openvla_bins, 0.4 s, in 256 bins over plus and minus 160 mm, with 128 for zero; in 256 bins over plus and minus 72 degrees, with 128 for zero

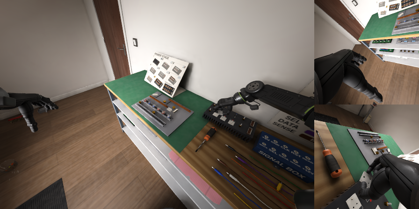R 368 53 616, -1 76 65, -94 -22 25, 15, tips 14 20 91, 14 57 92, 5 38 53, -9 36 47, -18 35 43. L -377 41 353, 0 76 65, 13 64 -75, 81, tips 13 10 103, 18 -89 104, 3 -90 105, -11 -90 102, -24 -88 86. Base. Camera 544, 0 -76 -65

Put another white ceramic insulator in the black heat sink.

190 125 138 128 149 146 0 128 128 128 128 128 128 128 128 128 128 128 128 128 128 128 128 128 128 128 128 128 255 128 128 128 128 128 128 128 128 128 128 128 128 128 128 128 128 128 128
